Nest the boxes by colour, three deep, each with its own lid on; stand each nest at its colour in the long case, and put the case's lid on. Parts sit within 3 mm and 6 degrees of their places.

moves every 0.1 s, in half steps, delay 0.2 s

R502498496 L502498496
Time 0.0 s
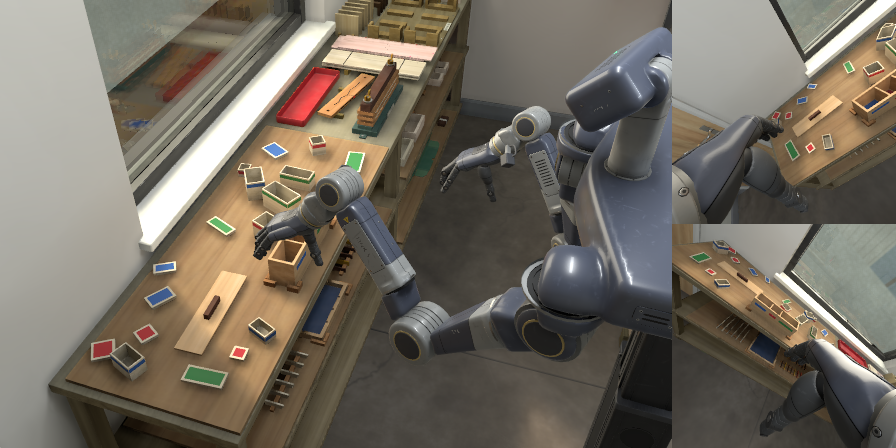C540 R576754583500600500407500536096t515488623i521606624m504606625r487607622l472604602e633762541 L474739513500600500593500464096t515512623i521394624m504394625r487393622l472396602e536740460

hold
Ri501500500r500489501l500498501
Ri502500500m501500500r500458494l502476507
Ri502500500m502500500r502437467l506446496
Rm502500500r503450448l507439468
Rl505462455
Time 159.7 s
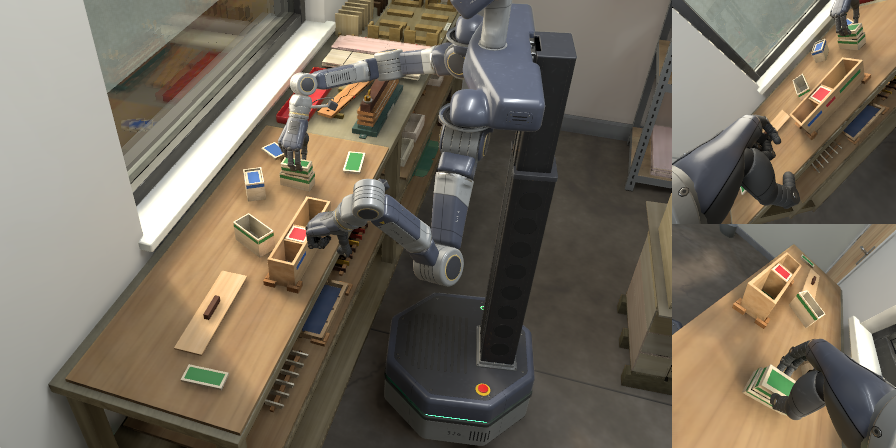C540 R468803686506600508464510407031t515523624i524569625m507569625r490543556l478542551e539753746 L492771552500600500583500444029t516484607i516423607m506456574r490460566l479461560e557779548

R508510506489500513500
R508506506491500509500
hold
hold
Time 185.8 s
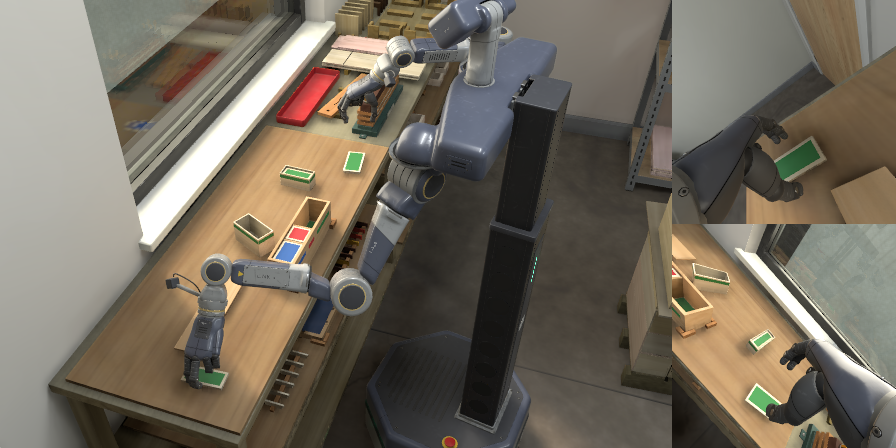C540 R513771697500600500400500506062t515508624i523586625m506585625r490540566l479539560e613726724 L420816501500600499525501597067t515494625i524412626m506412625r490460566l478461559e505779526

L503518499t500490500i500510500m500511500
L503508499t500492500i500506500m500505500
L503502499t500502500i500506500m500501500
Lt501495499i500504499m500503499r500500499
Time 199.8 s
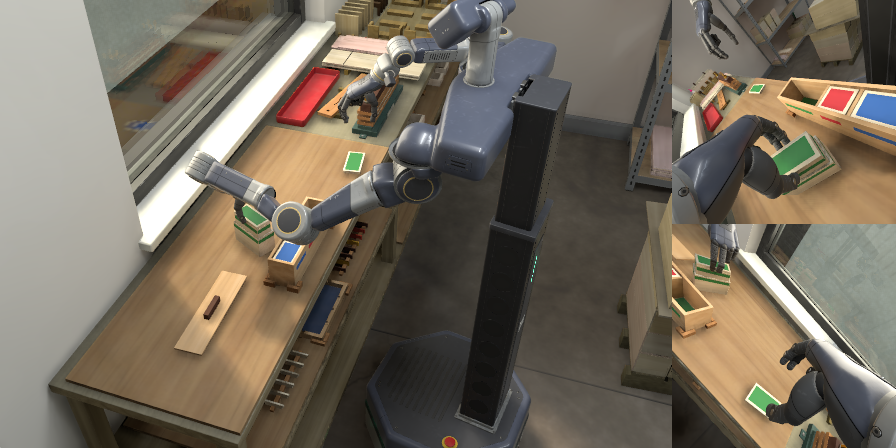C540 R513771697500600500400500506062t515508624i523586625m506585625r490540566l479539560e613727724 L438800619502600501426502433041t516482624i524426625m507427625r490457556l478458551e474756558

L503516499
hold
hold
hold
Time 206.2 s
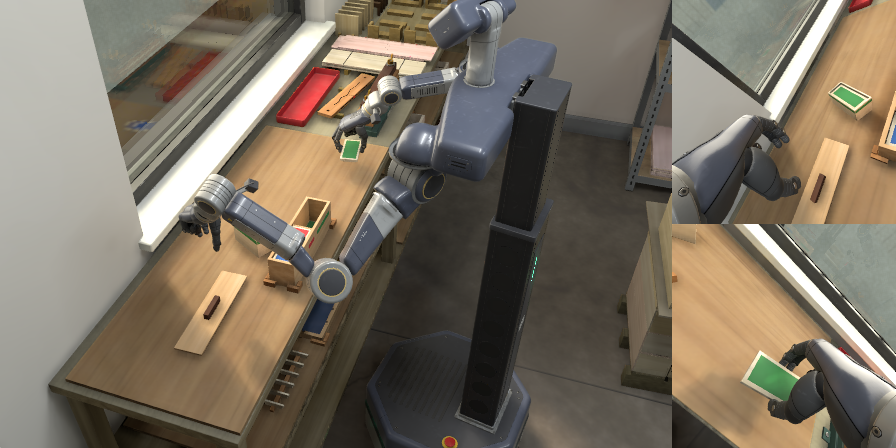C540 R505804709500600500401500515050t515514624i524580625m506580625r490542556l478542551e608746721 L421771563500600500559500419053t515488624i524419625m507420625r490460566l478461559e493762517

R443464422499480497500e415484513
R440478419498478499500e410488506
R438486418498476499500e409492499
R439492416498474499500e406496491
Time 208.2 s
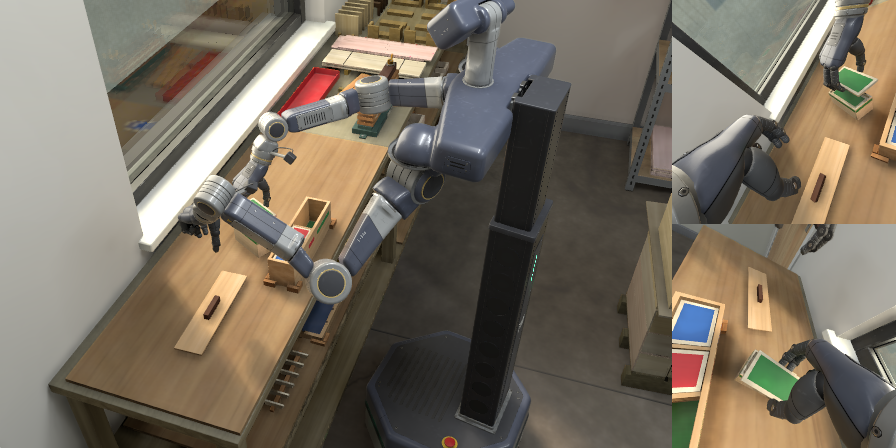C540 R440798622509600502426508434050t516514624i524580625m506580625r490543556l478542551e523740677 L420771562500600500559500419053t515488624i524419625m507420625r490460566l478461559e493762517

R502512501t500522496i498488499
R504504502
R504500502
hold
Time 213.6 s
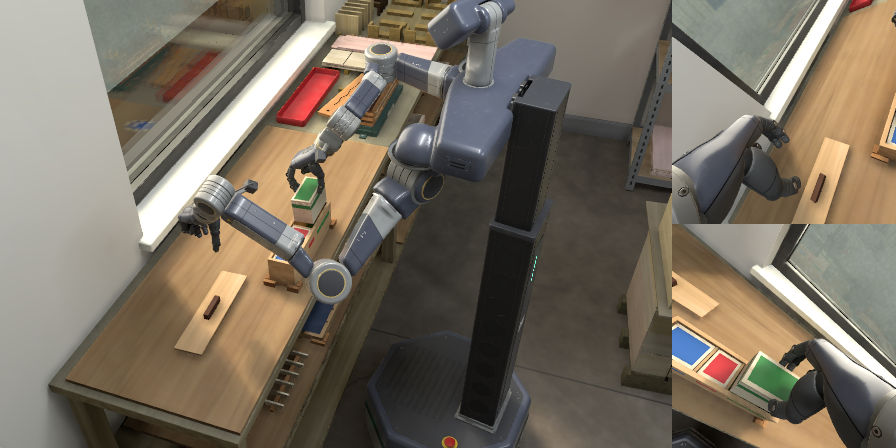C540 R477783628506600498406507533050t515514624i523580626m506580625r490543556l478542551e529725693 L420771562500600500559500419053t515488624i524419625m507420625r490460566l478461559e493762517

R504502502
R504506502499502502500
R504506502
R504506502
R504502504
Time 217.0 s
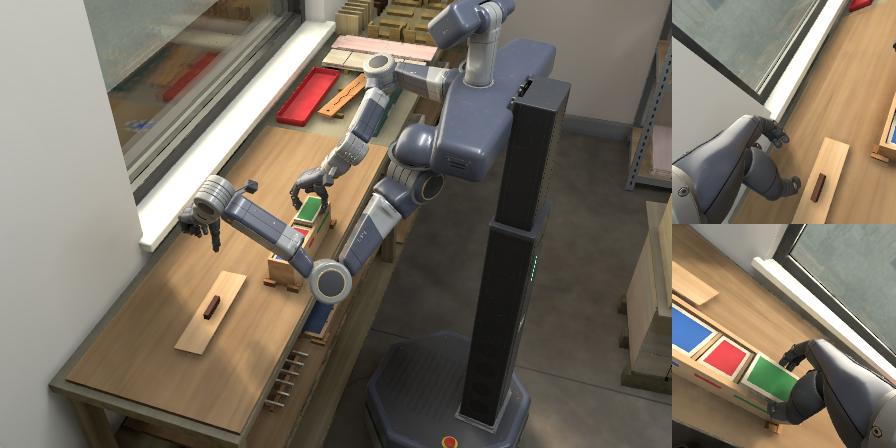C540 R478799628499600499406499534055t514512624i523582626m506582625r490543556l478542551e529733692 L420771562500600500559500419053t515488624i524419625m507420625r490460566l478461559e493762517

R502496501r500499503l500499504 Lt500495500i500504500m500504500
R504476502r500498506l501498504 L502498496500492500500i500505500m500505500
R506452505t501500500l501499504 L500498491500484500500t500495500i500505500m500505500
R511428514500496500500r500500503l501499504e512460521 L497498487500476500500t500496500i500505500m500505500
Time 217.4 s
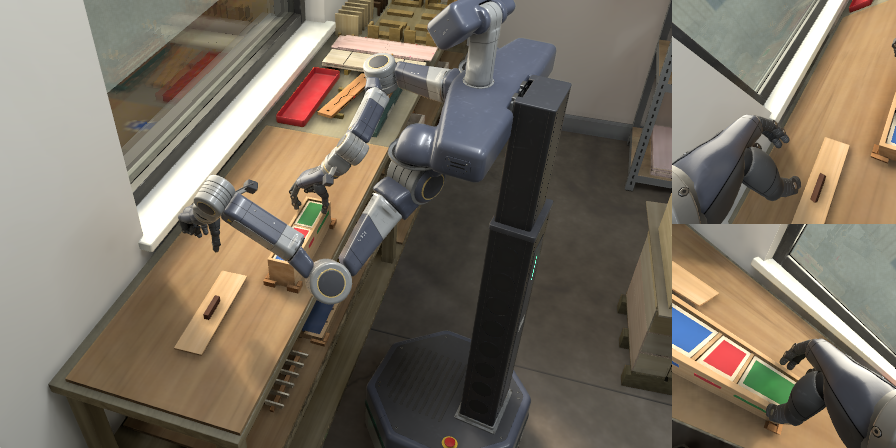C540 R478798628499600499406499534063t514508624i523585626m506585625r490542560l478540555e529732693 L420771562500600500560500420049t515486624i524421626m507422625r490460566l478461559e493762517

R516414526500492500500r500500502e521450533 L498498486500470500500t500496500i500505500m500504500
R525416544500488500500r500500502e541452552 L498498486499466502500t500496500e504504497
R534426562500480500500l500500501e565458571 L496500485499464502500t500499500
R541442579500472500500e592472584 L496506485500462500500t500492499i499504499m500504499r500500499l500500499
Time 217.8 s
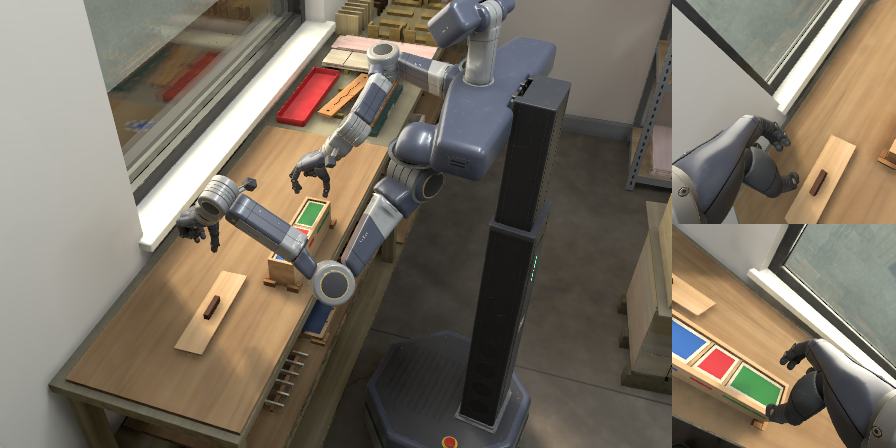C540 R479784631498600499405499531063t515508624i523586626m506586625r490541564l479539559e532724697 L419771560501600500572500431039t515481624i524427626m507427625r490460566l478461559e495763517

R547462589501468498500e613482586 L498520486500462500500t500498500i500501500m500501500r499500500l501500500
R548480591501464498500e627498577 L498548486499468502500t500493499i499503499m500504499r500500498l501500499
R546492590500462500500e636510564 L496576485499474502500t500502501i500498501m500498501r500500501l500500501
R547498589500462500500e636512546 L497594487500482500500i500498500r500500501
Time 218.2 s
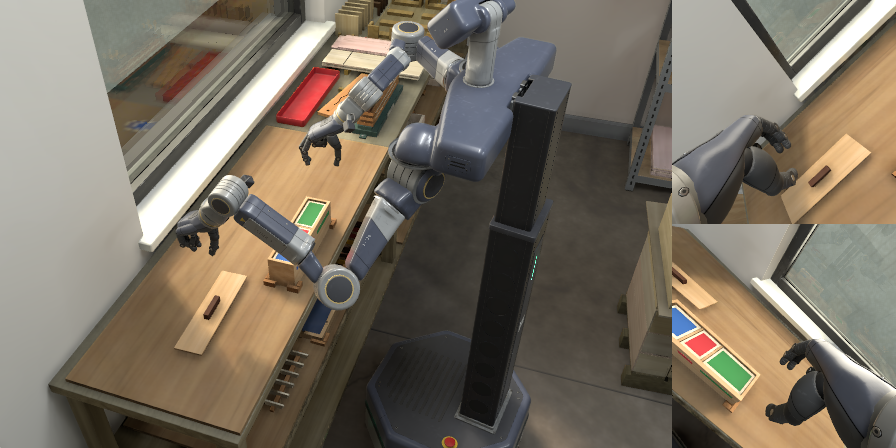C540 R488772647499600499401499512063t515508624i523586626m506586625r490541566l479539559e552717715 L418773556500600500589500455030t515475624i523431625m507430625r490460565l479461559e498766516

R547500589503464499500e633516533 L499602493500488500500l500500501
R545500585503466499500e617520516 L500598496e521524513
R539500578500468500500e596522506 L503588499499498502500e531534522
R530500560500474500500 L504570497499498502500
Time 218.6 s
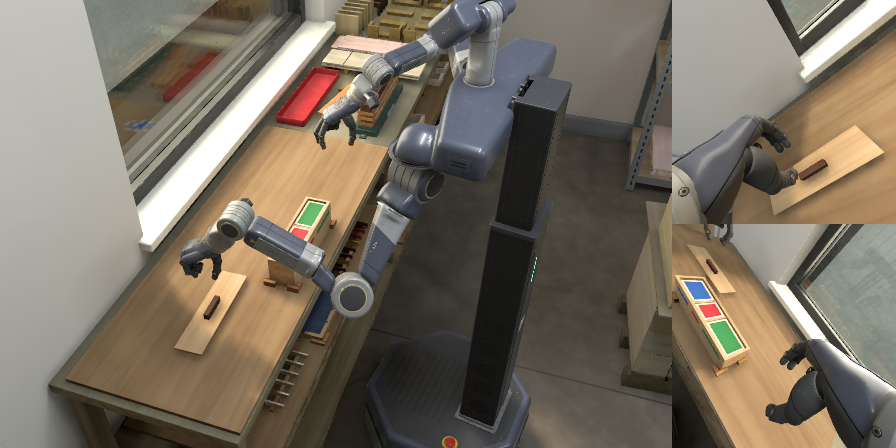C540 R498771667499600499401499484063t515508624i523586626m506586625r490541566l479539559e582720726 L417793553500600501595500469033t515477625i523429625m507429625r490460566l478461560e506777520

R521498542502480501500 L503550499
R513500522 L501530498
L503514499
L501506498
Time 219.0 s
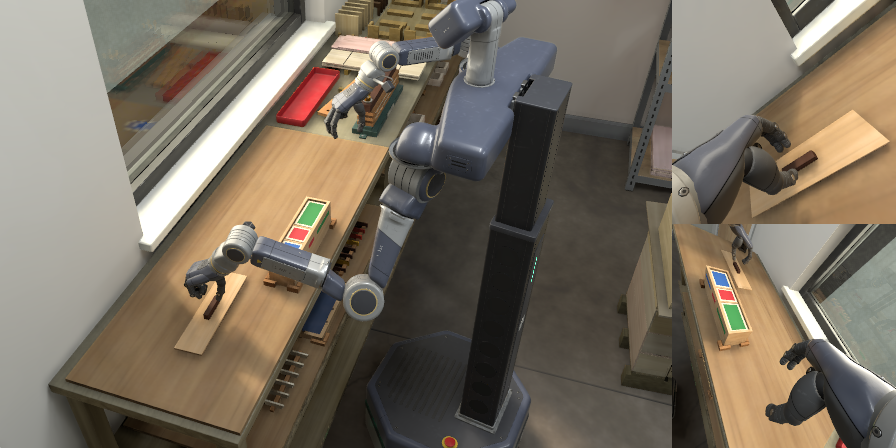C540 R505771681499600499407499464063t515508624i523586626m506586625r490541566l479539559e599725727 L417810553500600500595500470034t515477625i523429625m507428626r490460566l479461560e513783525

hold
hold
hold
hold
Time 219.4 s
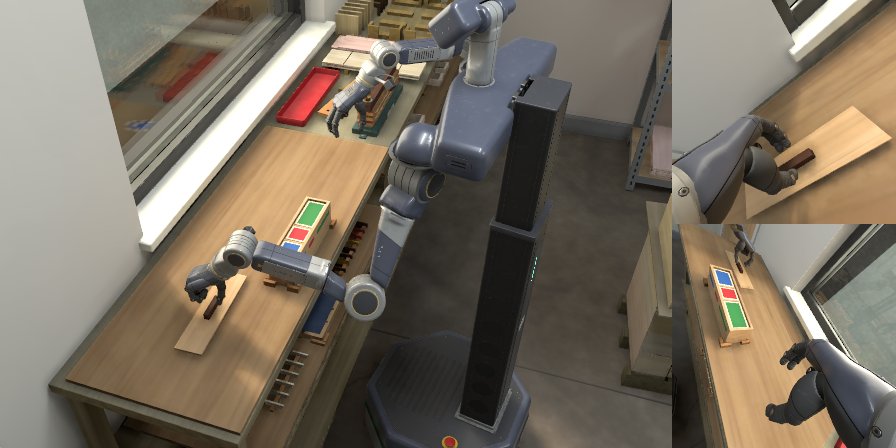C540 R505771682499600500407499464063t515508624i523586626m506586625r490541566l479539559e599725727 L417812553500600500595500470034t515477625i523429625m507428626r490460566l479461560e513783525

L502516501t500494500i500503501m500505500
L502532501t500493500i500504501
L502530501t500493500i500505500m500506500
L503518499t500494500i500507500m500506500
L501508498t500495500i500507500m500506500
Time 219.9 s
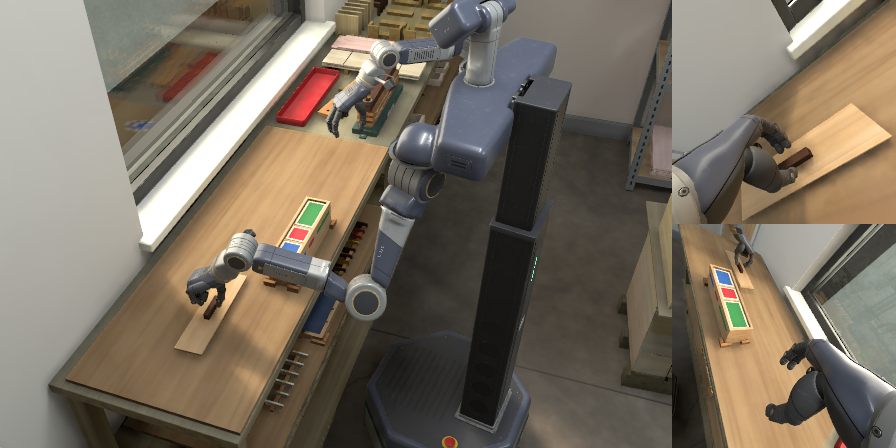C540 R505771682499600500407499464063t515508624i523586626m506586625r490541566l479539559e599725727 L417815553500600500595500470026t515473625i523431626m507432626r490460566l479461560e514784526

L501502498t500495500i500506500m500506500
Lt500494499i500507499m500506499
Lt500498499i500507499m500506499
Lt500495498i500503499m500502499
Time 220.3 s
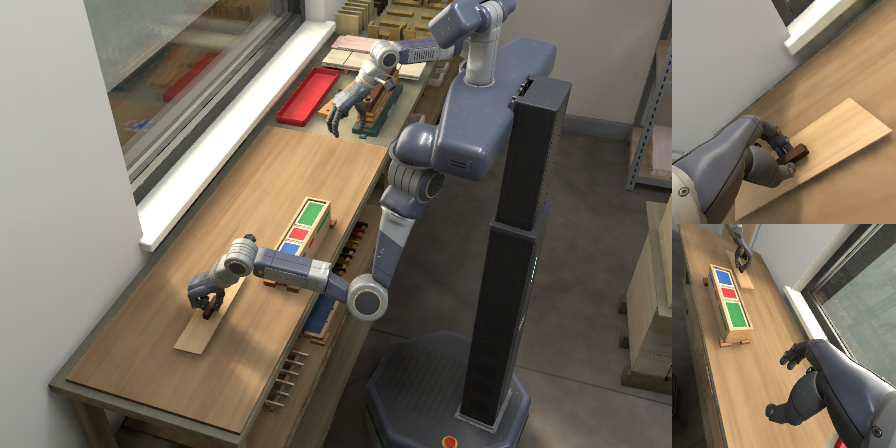C540 R505771682499600500407499464063t515508624i523586626m506586625r490541566l479539559e599725727 L417818553500600500595500470013t515467625i524439626m507439626r490460566l479461560e515785527

Lt501487496i499504498m499504498r500500497l500499498
Lt502480493i498506497m499506496l501500497
Lt502480493i498508497m499508496r500500497l501500497
Lt502482494r500500497l501499497
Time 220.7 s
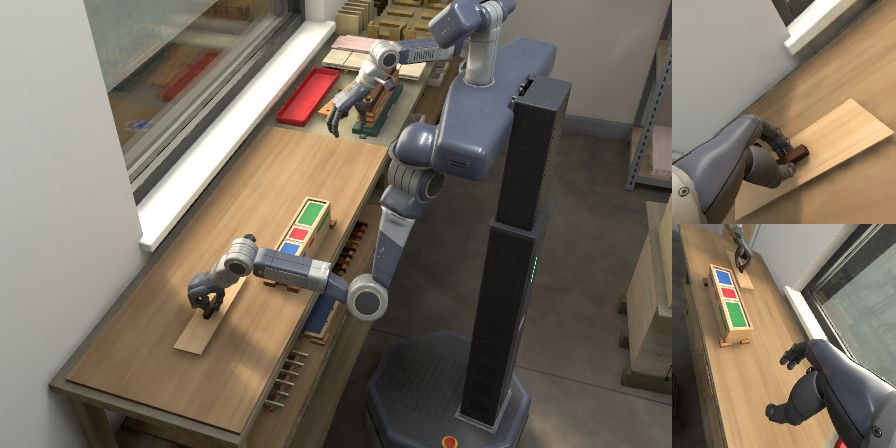C540 R505771682499600500407499464063t515508624i523586626m506586625r490541566l479539559e599725727 L417818553500600500595500470010t515466625i524441626m507441626r490460566l479461559e515785527

Li499509497r500500497l501500498
Lr500500497l500500498
Lr500500497l500500498
L503496499
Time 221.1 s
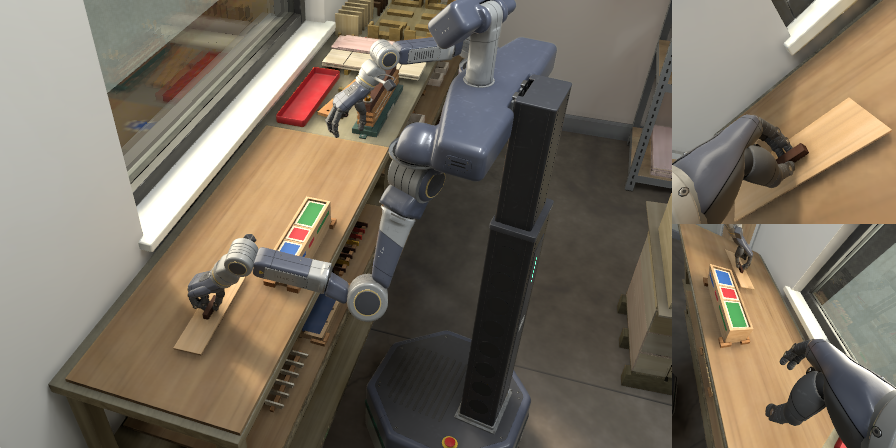C540 R505771682499600500407499464063t515508624i523586626m506586625r490541566l479539559e599725727 L417818553500600500595500470009t515465624i524441625m506441625r490460561l479460555e515785527

L504476500r500499497l500499498
L505454503
L510432507e482482482
L517418515501502498500r500499499l500499499
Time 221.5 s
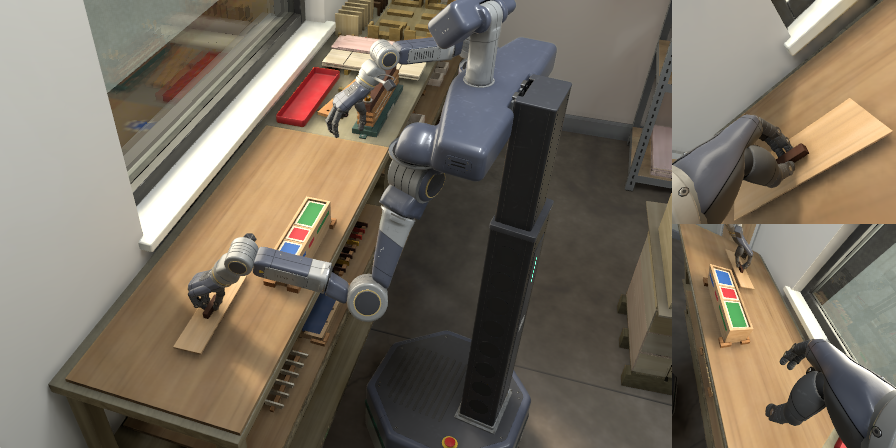C540 R505771682499600500407499464063t515508624i523586626m506586625r490541566l479539559e599725727 L417816553500600500595500470009t515465624i524441625m506441625r490460559l479460553e514785526

L530414529
L543420544
L554436554500500496500r500499499
L561450562
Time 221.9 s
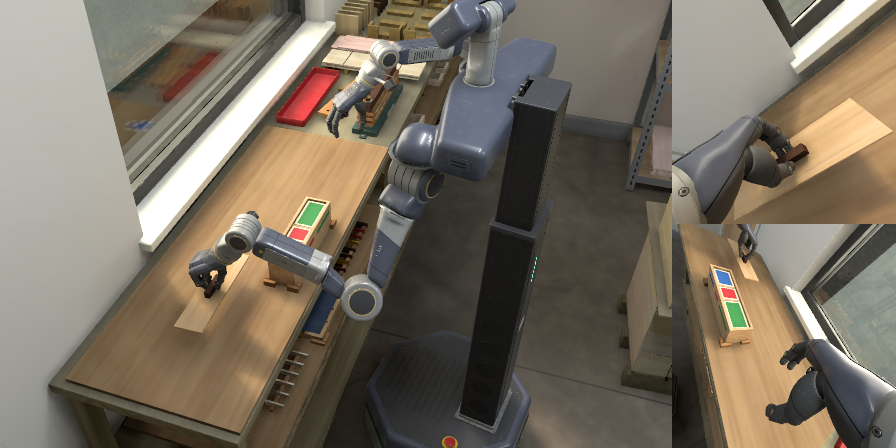C540 R505771681499600500407499464063t515508624i523586626m506586625r490541566l479539559e599725727 L421800557500600500595500469009t515465624i524441625m506441625r490458557l478459552e511781523

L567464567500502496500e491500509
L571476569501502494500e492502512
L571486569501502494500e493508519
L571494572501502494500e493510523
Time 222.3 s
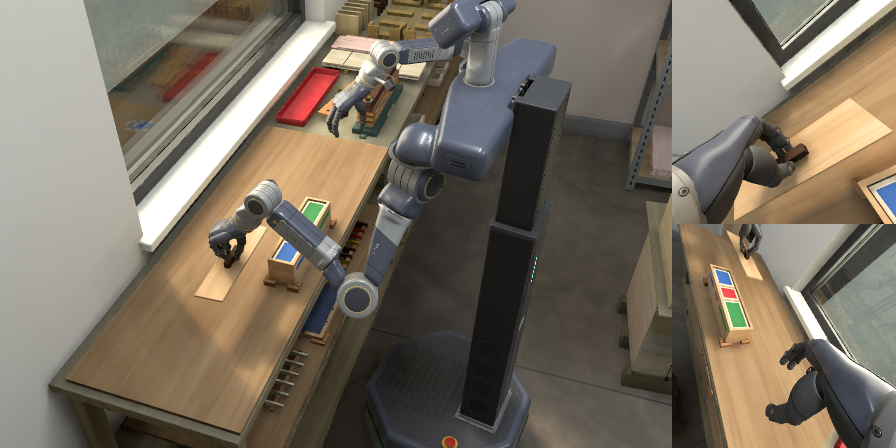C540 R505771682499600500407499464063t515508624i523586626m506586625r490541566l479539559e599725727 L434788570503600500595497469009t515465624i524441625m506441625r490458556l478459551e509781525

L571498572501502494500e491508527
L571500572501502494500e490508529
L571502572501502494500e487506531
L571504569501502494500e483506534
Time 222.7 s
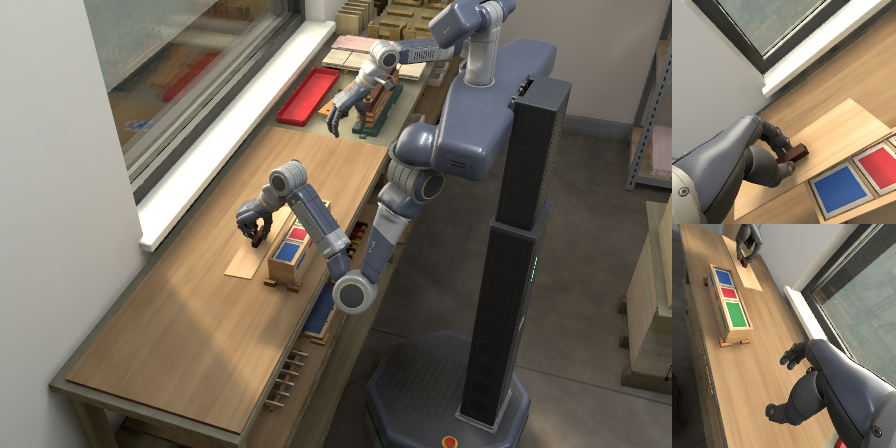C540 R505771682499600500407499464063t515508624i523586626m506586625r490541566l479539559e599725727 L449787586507600501594494468009t515465624i524441625m506441625r490458556l478459551e508783530

L566506565e484506537
L560508559500502496500e487504536
L546510546e493502528
L530514529
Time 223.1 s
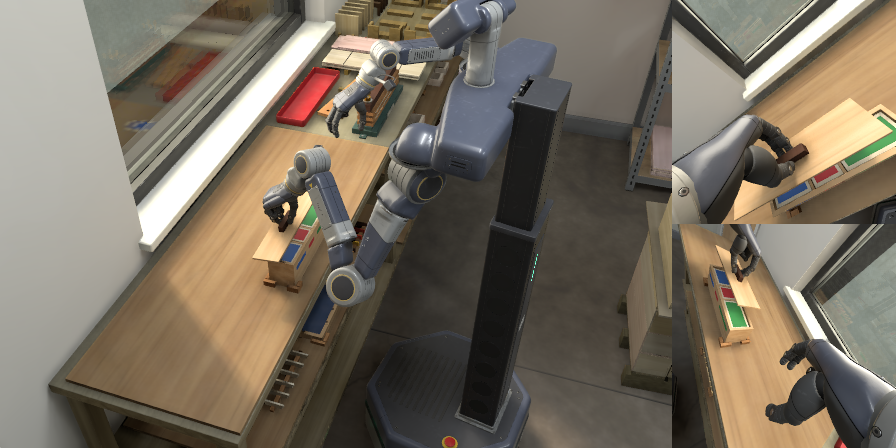C540 R505771682499600500407499464063t515508624i523586626m506586625r490541566l479539559e599725727 L465788602511599501594490467009t515465624i524441625m506441625r490458556l478459551e505785537

L516514513501500498500
L505510503
hold
L499502497
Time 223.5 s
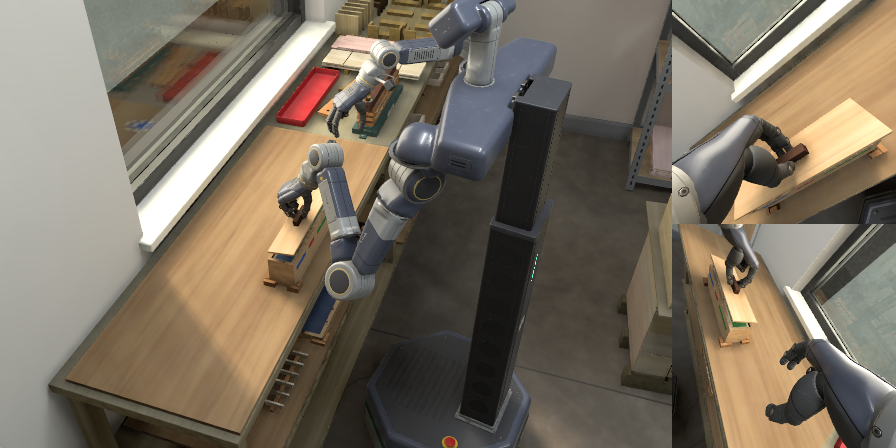C540 R505771682499600500407499464063t515508624i523586626m506586625r490541566l479539559e599725727 L472791610513599501593488466009t515465624i524441625m506441625r490458556l478459551e505786541

hold
hold
hold
L501506498
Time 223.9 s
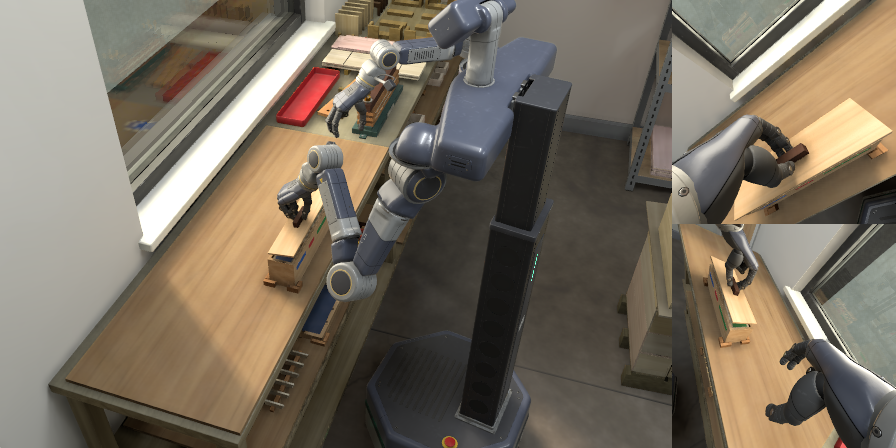C540 R505771682499600500407499464063t515508624i523586626m506586625r490541566l479539559e599725727 L472792610513599501593488466009t515465624i524441625m506441625r490458556l478459551e506786541

L501514498501498498500
L503516499
L502514496
L501508494
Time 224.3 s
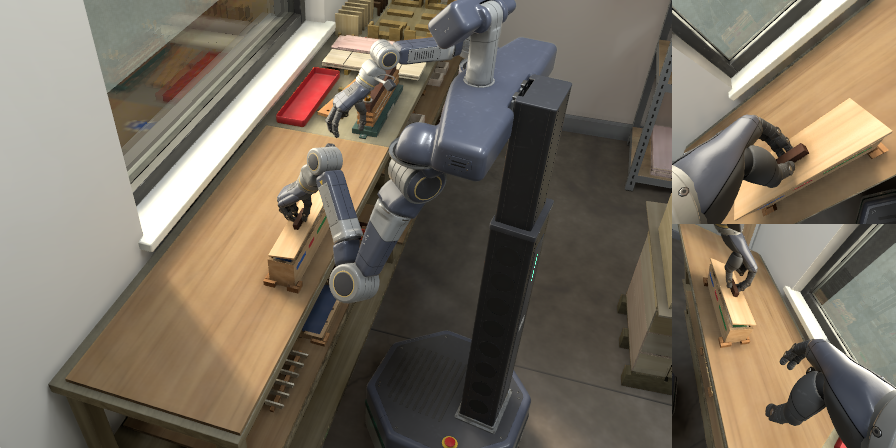C540 R505771682499600500407499464063t515508624i523586626m506586625r490541566l479539559e599725727 L472794610514599501593487467009t515465624i524441625m506441625r490458556l478459551e507787541

L499502493
L500502496496500503500
L501504498494500504500
L500506500494500504500
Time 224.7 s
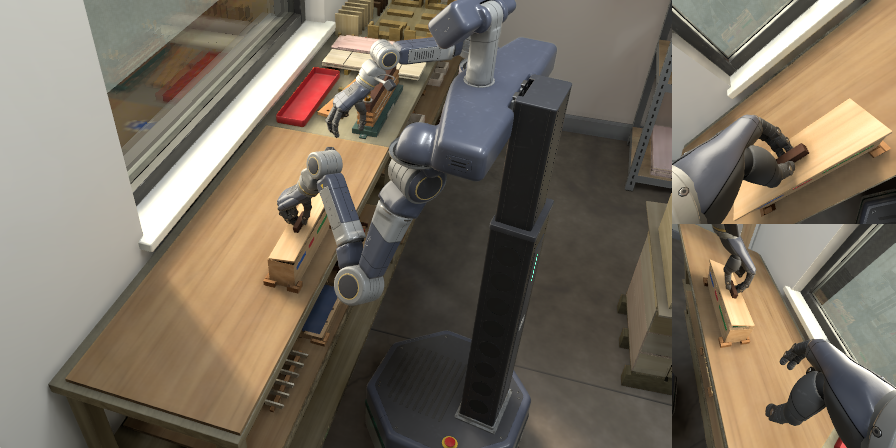C540 R505771682499600500407499464063t515508624i523586626m506586625r490541566l479539559e599725727 L471796609514599501594487467009t515465624i524441625m506441625r490458556l478459551e510788540

L498504499495500502500
L496502500
L493500501501500503500i498510497r499499500l500500499
L496502498503500508500
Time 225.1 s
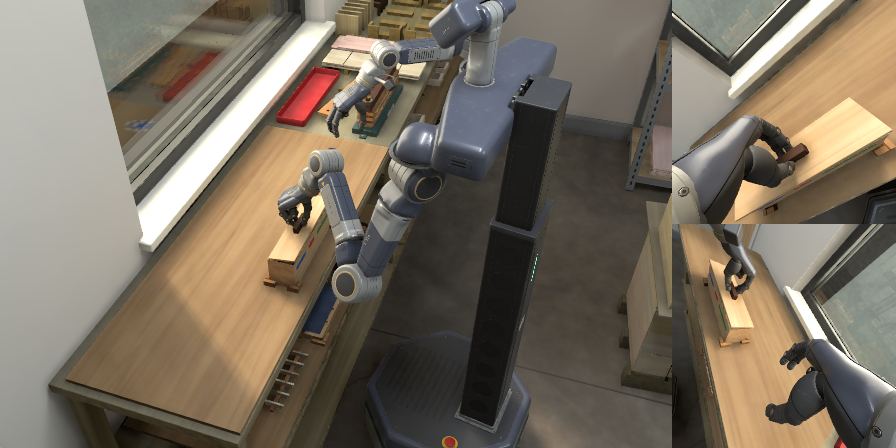C540 R505771682499600500407499464063t515508624i523586626m506586625r490541566l479539559e599725727 L471797609512599496594488467009t516465624i524441625m506441625r490458556l478459551e509788541

L504504497504500513500
L507506495505500516500e542516488
L507506495505500516500
L506508496504500511500
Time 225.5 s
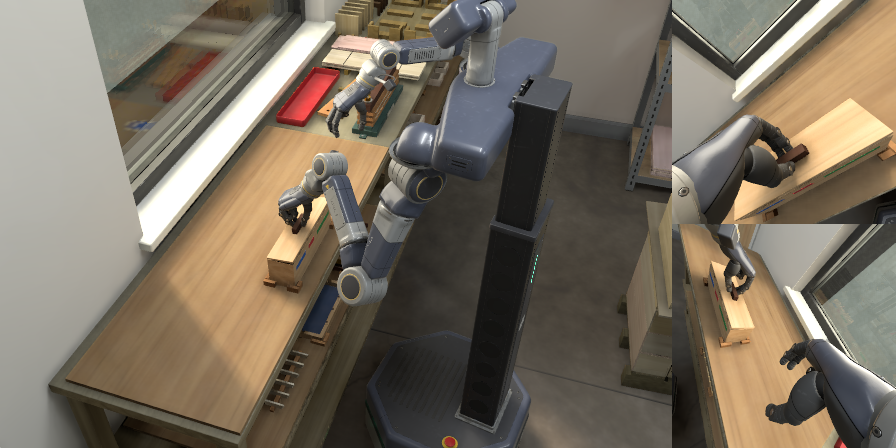C540 R505771682499600500407499464063t515508624i523586626m506586625r490541566l479539559e599725727 L471798609505600498594495467009t515465624i524442626m506441625r490457556l478459551e512789540

L504512497
L503512499
L503510499
hold
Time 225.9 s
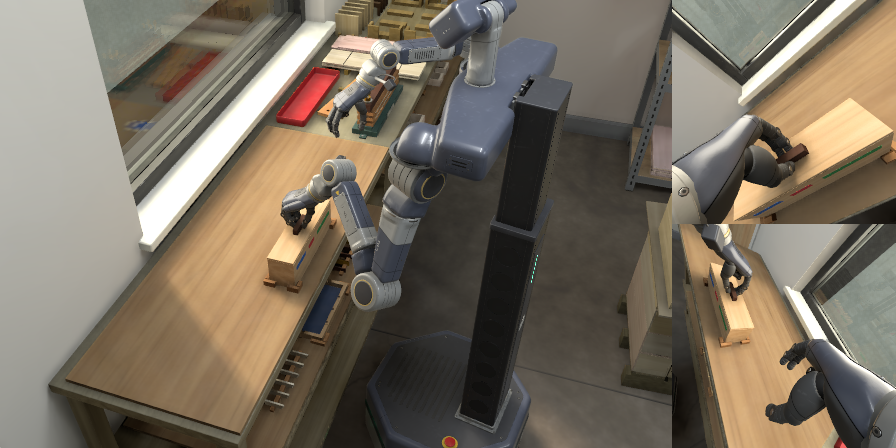C540 R505771682499600500407499464063t515508624i523586626m506586625r490541566l479539559e599725727 L471798609498600501594503467009t515465624i524441626m506441625r489457556l478459551e520792539

hold
L503502499t501487496i499507498m500505498
L503496499t500496499i499502499m500502499
Lt500501500i500499500m500499500
Lt500502500i500498500m500498500
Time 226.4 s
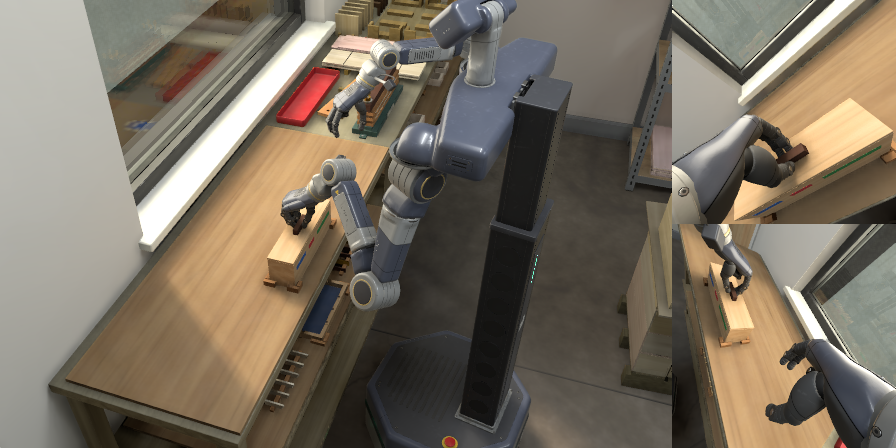C540 R505771682499600500407499464063t515508624i523586626m506586625r490541566l479539559e599725727 L471798609498600501594502467009t515465624i524441626m506441625r489457556l478459551e519792539

Lt500503500i500497500m500497500
L503498499
L501494498t500503500i500497500m500497500
L501478498t500510500i500489500m500489500r500502503l501501503
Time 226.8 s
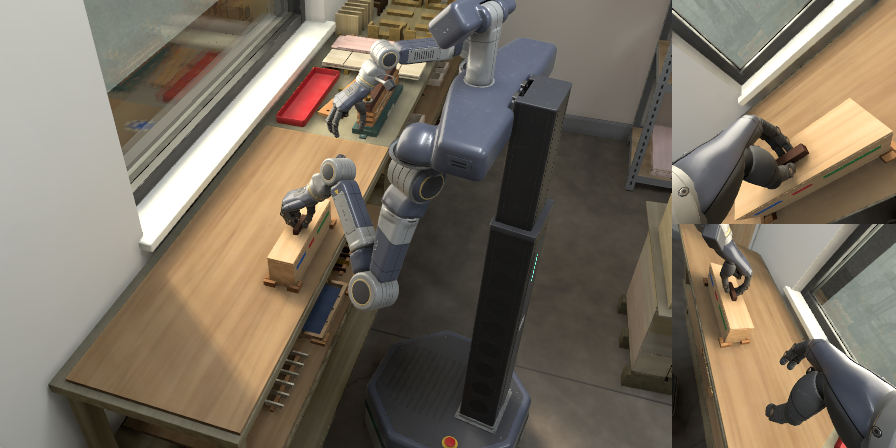C540 R505771682499600500407499464063t515508624i523586626m506586625r490541566l479539559e599725727 L472798609498600500594502467015t515468625i524438626m506438625r489457556l478459551e518792539

L502456496t500518500i500482500m500481500r500501503l500501503
L501430494t500524500i500478500m500476500r500502506l501502506
L501416489i500483500r500501503l500501503
L502420483r500500502e421456514
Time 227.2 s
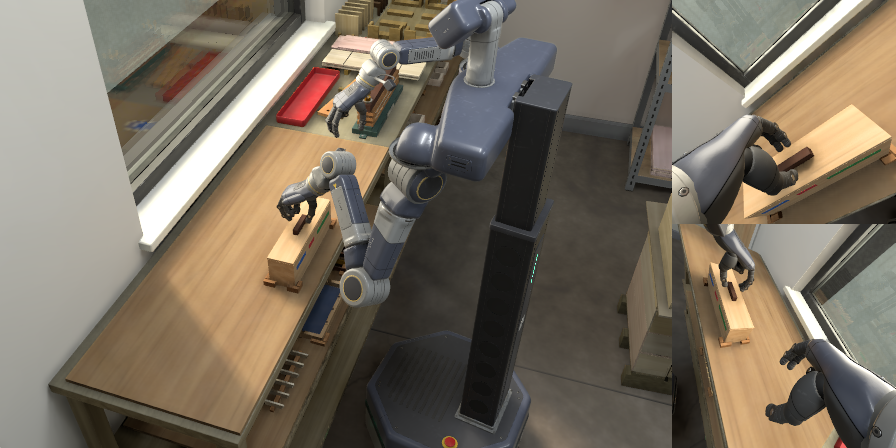C540 R505771682499600500407499464063t515508624i523586626m506586625r490541566l479539559e599725727 L471791609498600501594502467043t515482625i524424626m506423625r490458559l478460553e513790540

L502430479m500498500r500500502l501500502e426446496
L501434471l501500502e419416461
L502440447r500500502e440410427
L503452423499500497500r500500502l500500502e481430408
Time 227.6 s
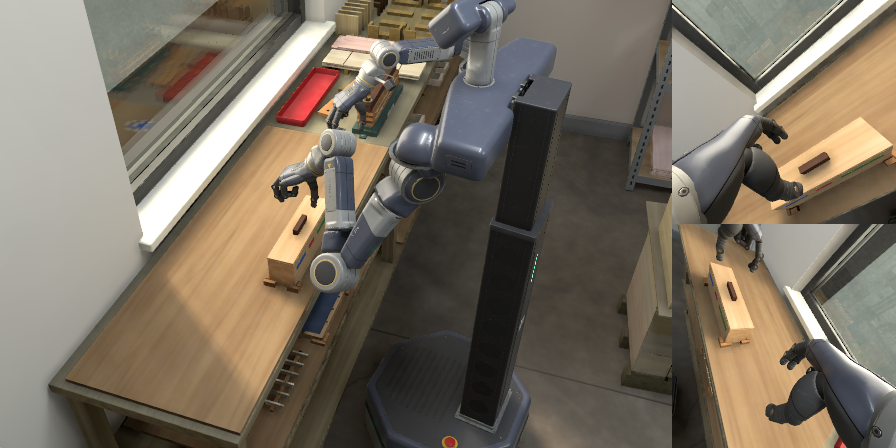C540 R505771682499600500407499464063t515508624i523586626m506586625r490541566l479539559e599725727 L471774606498600501594502467070t515496625i524411626m506411625r490459563l478461557e496780542

L502472411e523452395
L503490414e554464388
L504500430r500501501e562474408
L503500450499500497500e549482437
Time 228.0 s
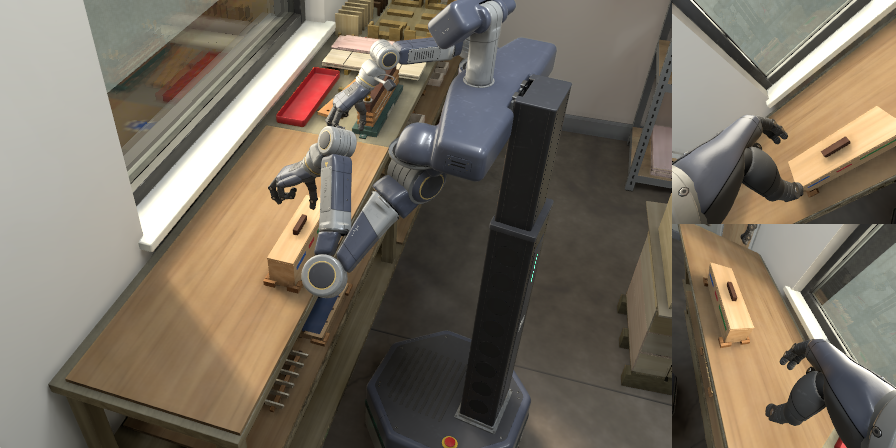C540 R505771682499600500407499464063t515508624i523586626m506586625r490541566l479539559e599725727 L471765589499600500594501467070t515496625i524411626m506411625r490459565l478461559e491764523

L501500476e526490471
L501500494e506496492
hold
hold
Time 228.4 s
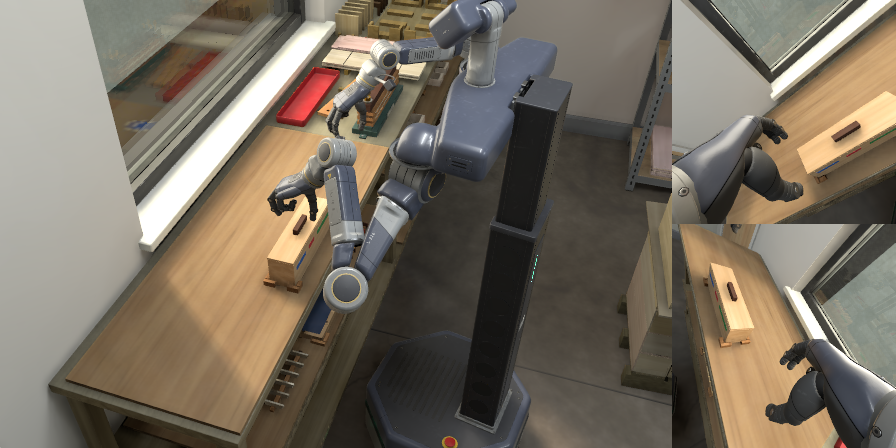C540 R505771682499600500407499464063t515508624i523586626m506586625r490541566l479539559e599725727 L472765580500600500594500467070t515496625i524411626m506411625r490460566l478461559e502760508

hold
hold
hold
hold
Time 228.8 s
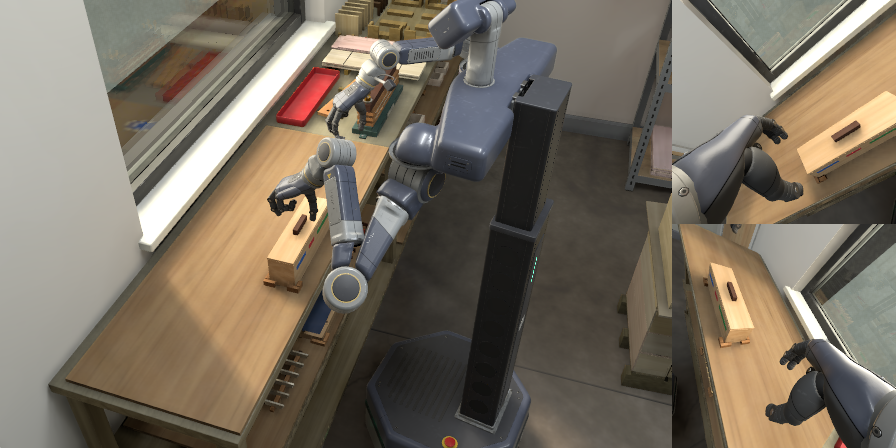C540 R505771682499600500407499464063t515508624i523586626m506586625r490541566l479539559e599725727 L472766580500600500594500467070t515496625i524411626m506411625r490460566l478461559e502760508

hold
hold
hold
hold
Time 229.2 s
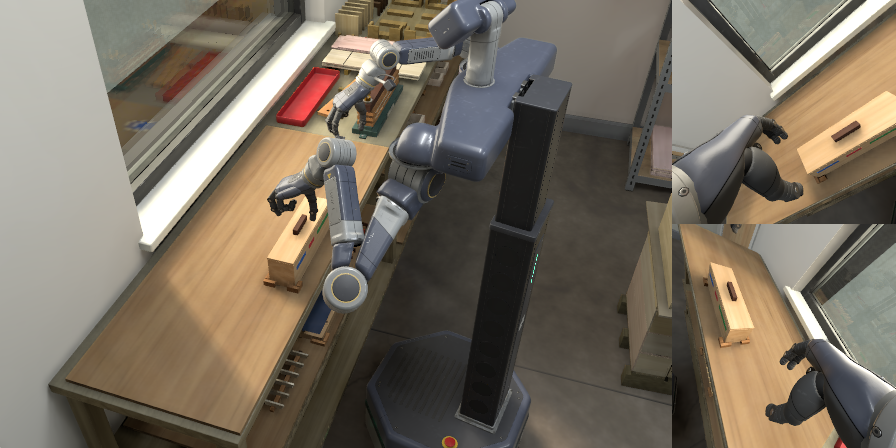C540 R505771682499600500407499464063t515508624i523586626m506586625r490541566l479539559e599725727 L472766580500600500594500467070t515496625i524411626m506411625r490460566l478461559e502760508

hold
hold
hold
hold
